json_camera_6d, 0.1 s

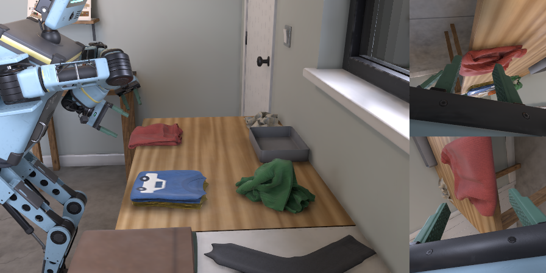R -346 -48 1623, 85 47 24, -52 81 28, 91. L -319 -143 1783, 37 90 -24, 91 -40 -10, 49. Base. Camera 602, 0 -93 -36
{"right": {"position": [-0.346, -0.048, 1.623], "rotation": [0.063, 0.364, -0.929, -0.520, 0.807, 0.281], "gripper": 0.091}, "left": {"position": [-0.319, -0.143, 1.783], "rotation": [0.185, 0.186, 0.965, 0.910, -0.404, -0.097], "gripper": 0.049}, "base": [0.000, 0.000, 0.000]}

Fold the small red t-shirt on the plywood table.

{"right": {"position": [-0.344, -0.027, 1.632], "rotation": [0.062, 0.362, -0.930, -0.507, 0.814, 0.284], "gripper": 0.092}, "left": {"position": [-0.319, -0.143, 1.783], "rotation": [0.185, 0.186, 0.965, 0.910, -0.404, -0.097], "gripper": 0.049}, "base": [0.000, 0.000, 0.000]}
